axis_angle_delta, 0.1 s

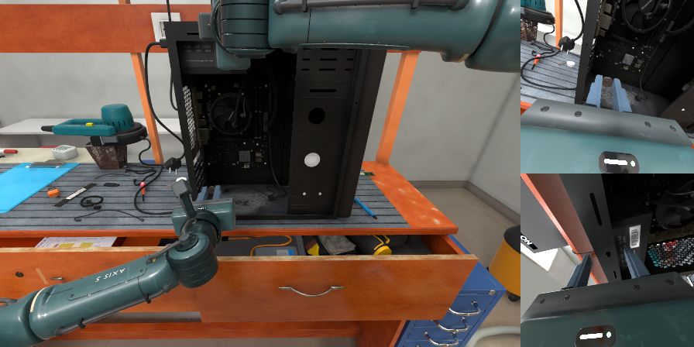R 629 73 1379, 96 30 0, 0 0 -100, 58. L 585 111 1060, 100 6 -7, 6 -99 8, 18. Base. Head 0 29. Camera 120 0 1360, 88 0 -48, 0 -100 0

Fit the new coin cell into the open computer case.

right position: 0.0 0.0 0.0; rotation: -0.87 0.07 -0.49 0.1
left position: 3.5 -2.1 0.2; rotation: 0.63 -0.62 -0.47 6.4; gripper: 1.6
base: 0.0 0.0 0.0
